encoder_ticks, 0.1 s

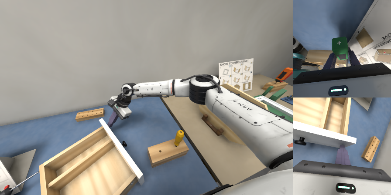R joints 84 13 -102 67 -65 51 103, 534 75 85, -2 55 -84, 87 42 26, 0. L joints 39 90 -76 71 -26 73 -107, 337 487 61, 20 -71 -67, 89 42 -18, 42. Torso joints 387. Base. Camera 151 -25 566, 73 -23 -64, -30 -95 0
3006,2197,889,2814,1305,2626,3223,0,2489,3075,1188,2852,1752,2881,827,42,387,0,0,2048

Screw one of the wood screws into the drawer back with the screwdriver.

3000,2192,895,2816,1314,2623,3216,0,2489,3075,1189,2872,1760,2868,825,32,387,0,0,2048
